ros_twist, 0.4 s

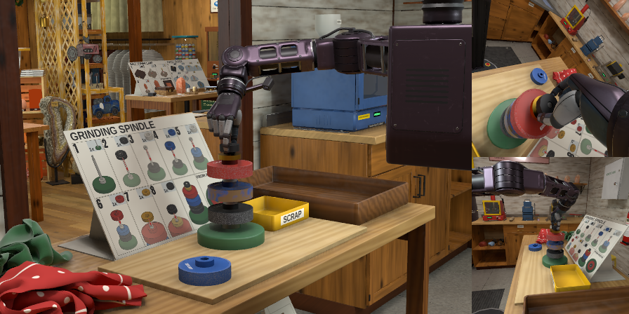R 541 -131 1085, 0 0 -100, -26 97 0, 22, tips 14 16 104, 12 63 105, 5 38 53, -9 36 47, -18 35 43. Base. Camera -282 1151 1325, 53 -83 -17, -85 -53 -2

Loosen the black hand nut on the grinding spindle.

twist: {linear: {x: 0.001, y: 0.000, z: 0.000}, angular: {x: 0.00, y: 0.00, z: 0.12}}
gripper: {position: 0.033}
thumb: {thumb_x: -0.003, thumb_y: -0.075, thumb_z: 0.012}
index: {index_x: -0.005, index_y: 0.080, index_z: 0.016}
middle: {middle_x: 0.000, middle_y: -0.001, middle_z: 0.005}
ring: {ring_x: -0.001, ring_y: 0.001, ring_z: 0.003}
little: {little_x: 0.000, little_y: 0.000, little_z: 0.002}
cmd_vel: {linear: {x: 0.000, y: 0.000}, angular: {z: 0.000}}
